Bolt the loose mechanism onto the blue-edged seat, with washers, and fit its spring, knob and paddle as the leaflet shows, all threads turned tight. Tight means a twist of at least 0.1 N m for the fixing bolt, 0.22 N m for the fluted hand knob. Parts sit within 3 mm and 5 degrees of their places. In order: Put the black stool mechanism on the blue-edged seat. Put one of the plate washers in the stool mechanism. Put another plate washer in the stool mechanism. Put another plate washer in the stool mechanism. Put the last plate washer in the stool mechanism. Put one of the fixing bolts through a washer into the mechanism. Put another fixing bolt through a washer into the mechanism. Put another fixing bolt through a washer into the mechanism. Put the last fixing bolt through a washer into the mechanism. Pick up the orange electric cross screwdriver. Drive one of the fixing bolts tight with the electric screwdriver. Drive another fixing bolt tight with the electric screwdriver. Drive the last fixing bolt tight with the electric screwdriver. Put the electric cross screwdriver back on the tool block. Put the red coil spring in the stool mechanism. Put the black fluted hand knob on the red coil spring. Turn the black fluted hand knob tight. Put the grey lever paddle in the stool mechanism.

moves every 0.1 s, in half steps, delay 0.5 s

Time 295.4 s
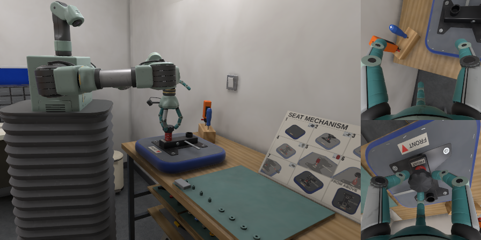C515 R488586540500600499529501596054t500464647i530517646m469517646e484522470 L496560612554581477463499407142t500582647i571459647m429459647e410546654

R498498496500362500500
R499498498500356500500
R499498498500352500500
R497498499500352500500
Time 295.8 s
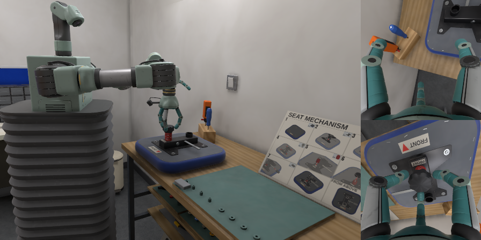C515 R488586540500600500519500598058t500463647i532518646m468518646e484522470 L496560612554581477463499407142t500582647i571459647m429459647e410546654

R496498497500352500500
R496496497500352500500
R498498496500352500500
R499496498500350500500
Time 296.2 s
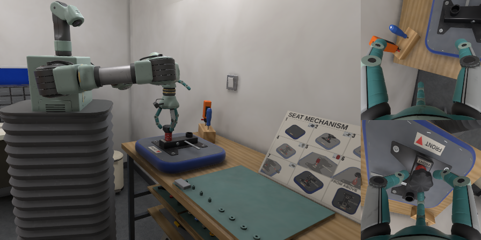C515 R488586540500600500451500587058t500463647i532519646m468518646e484518470 L496560612554581477463499407142t500582647i571459647m429459647e410546654

R498498496500352500500
R498496496500350500500
R498498496500352500500
R496498497500352500500
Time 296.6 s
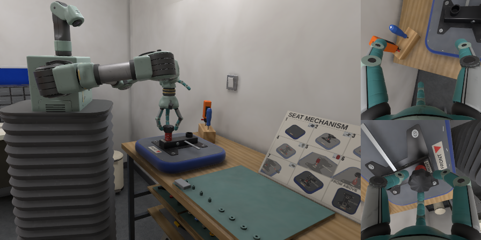C515 R488586540500600500404500528058t500463647i532519646m468518646e483514471 L496560612554581477463499407142t500582647i571459647m429459647e410546654

R496498497500352500500
R498496496500352500500
R498496496501350502500
R498498496501350502500
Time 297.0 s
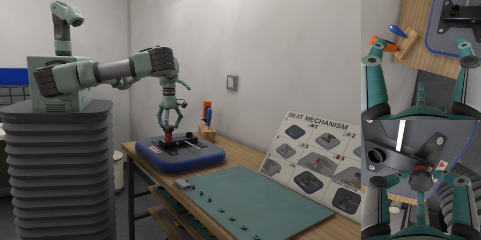C515 R488586540500600500412500452058t500463647i532519646m468518646e482511472 L496560612554581477463499407142t500582647i571459647m429459647e410546654

R499498498501352502500
R497498499500352500500
R497496499502352499500
R496498497500352500500
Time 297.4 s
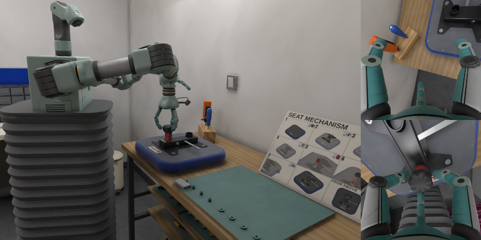C515 R488586540500600500471500404058t500463647i532519646m468518646e482508472 L496560612554581477463499407142t500582647i571459647m429459647e410546654

R496498497500358500500
R498498496500394500500
hold
R498496496500472500500
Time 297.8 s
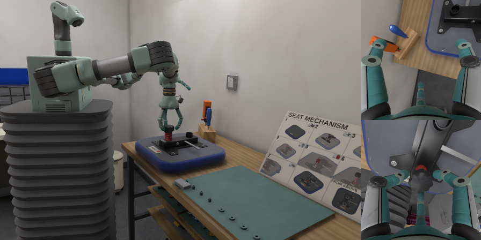C515 R488586540500600500547500412058t500463647i532519646m468518646e481506473 L496560612554581477463499407142t500582647i571459647m429459647e410546654

Rt500504500i497498500m504498500
Rt500505500i496498500
Rt500505500i496498500m504498500
Rt500505500i496498500m504498500
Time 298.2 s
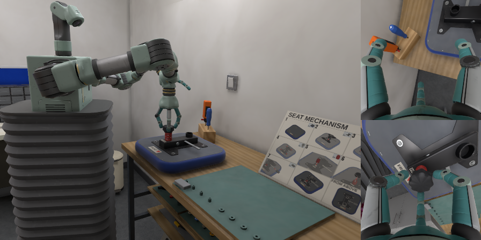C515 R488586540500600500592500462058t500463647i532519646m468518646e481504473 L496560612554581477463499407142t500582647i571459647m429459647e410546654

R499498498t500500499i496498500m504498500
Rt500501500i500499500m501500500
Rt500505498i495497498m505497498
Rt500511497i490494496m510494496
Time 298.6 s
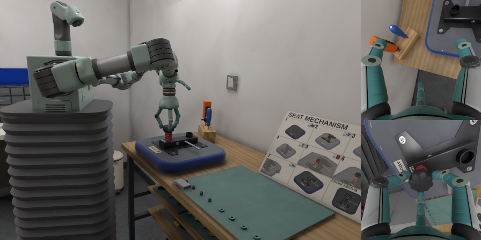C515 R488586540500600500595500469052t500466647i529517646m471517646e481504473 L496560612554581477463499407142t500582647i571459647m429459647e410546654

R497498499500508500500t500513496i487492495m514492495
R499498498502544499500
R499498498502586499500
R499498498502622499500
R499498498500638500500
R499498498500646500500
R499498498500648500500
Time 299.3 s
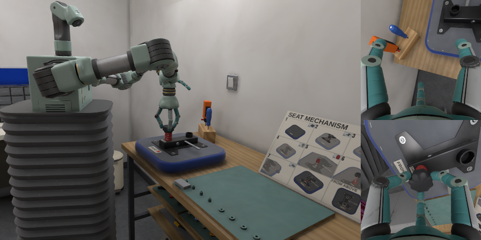C515 R488586540500600500595500469047t500468646i527516646m473515646e481504473 L496560611554581477463499407142t500582647i571459647m429459647e410546654

R498498496500648500500
R498498496500648500500
R498498496500648500500
R498498496500648500500
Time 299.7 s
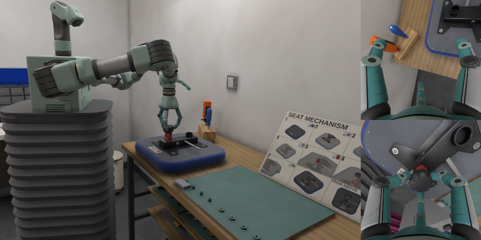C515 R488586540500600500567500426046t500468646i527515646m473515646e481505473 L496560611554581477463499407142t500582647i571459647m429459647e410546654

R498498496500648500500
R498498496499650498500
R498498496499650498500
R498498496500650500500
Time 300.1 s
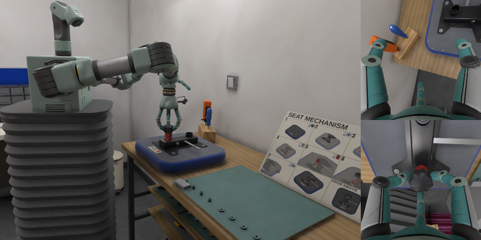C515 R488586540500600500497500400046t500468646i527516646m473515646e481507472 L496560612554581477463499407142t500582647i571459647m429459647e410546654

R498498496500648500500
R498498496500648500500
R496498497500648500500
R496498497500648500500
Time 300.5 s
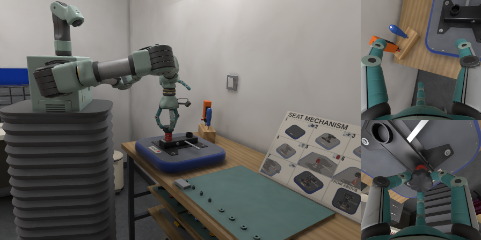C515 R488586540500600500427500431046t500468646i527516646m473515646e482509472 L496560612554581477463499407142t500582647i571459647m429459647e410546654

R496498497500648500500
R496498497500648500500
R496498497500650500500
R496498497500650500500
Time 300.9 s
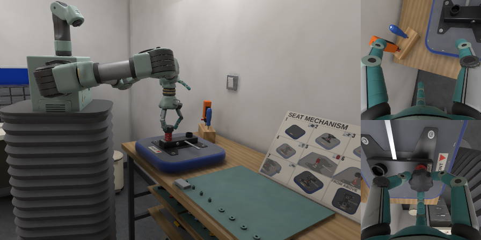C515 R488586540500600500400500502046t500468646i527516646m473515646e483512471 L496560612554581477463499407142t500582647i571459647m429459647e410546654

R496498497500648500500
R496498497500642500500
R496496497500606500500
hold
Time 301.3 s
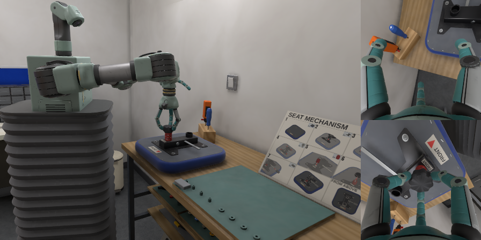C515 R488586540500600500430500572046t500468646i527515646m473515646e483515470 L496560612554581477463499407142t500582647i571459647m429459647e410546654

hold
hold
hold
hold
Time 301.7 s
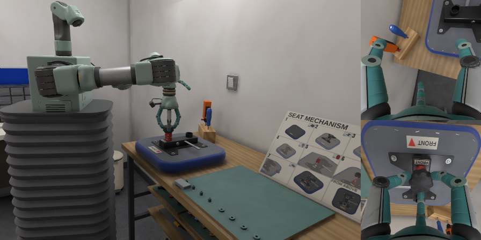C515 R488587540500600500501500600046t500468646i527516646m473515646e484519470 L496560611554581477463499407142t500582647i571459647m429459647e410546654

Rt500509498i490495497m510494497
Rt500503499i497498499m503498499
Rt500499500i501500500m499500500
R497498499t500498500i502501500m498501500
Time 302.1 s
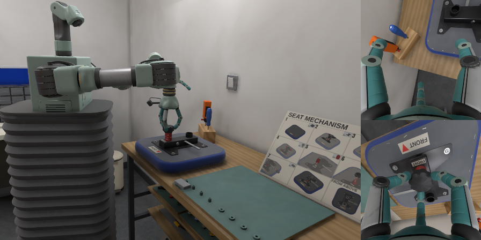C515 R488587540500600500528500596046t500468646i527516646m473515646e484521470 L496560612554581477463499407142t500582647i571459647m429459647e410546654

Rt500497500i503501500m498502500
Rt500496500i503502500m497502500
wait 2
R498498496500494500500i501501500m498501500
R498498496500458500500i501500500
R498498496500414500500i501500500
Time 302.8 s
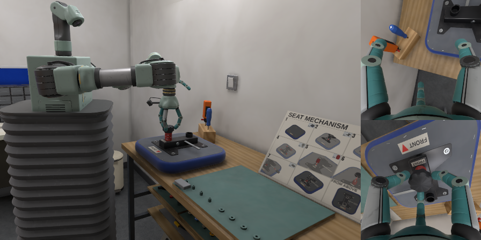C515 R488586540500600500528500596052t500465647i529517646m471517647e484521470 L496560612554581477463499407142t500582647i571459647m429459647e410546654

R498496496500378500500
R499496498500360500500
R499496498500354500500
R497498499500352500500
R499498498500352500500
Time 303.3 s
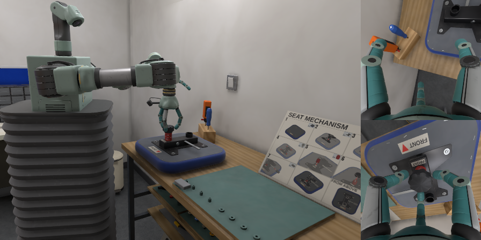C515 R488587540500600500524501597058t500463647i531518646m468518647e484521470 L496560612554581477463499407142t500582647i571459647m429459647e410546654

R496496497500352500500
R498496496500352500500
R496496497501352502500
R496498497501352502500
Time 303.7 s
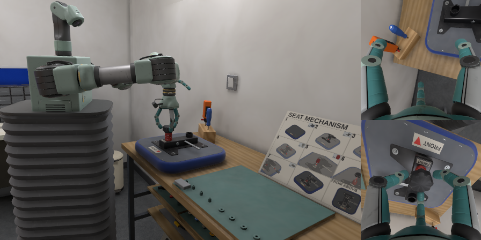C515 R488587540500600499459501591058t500463647i532518646m468518647e483517470 L496560612554581477463499407142t500582647i571459647m429459647e410546654

R498498496500350500500
R498498496502350499500
R498498496502350499500
R496498497500352500500
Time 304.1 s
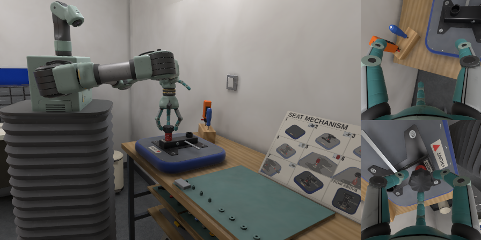C515 R488586540500600499407501536058t500463647i532518646m468518647e483513471 L496560612554581477463499407142t500582647i571459647m429459647e410546654

R498496496500352500500
R499496498500352500500
R499496498500352500500
R499498498500350500500
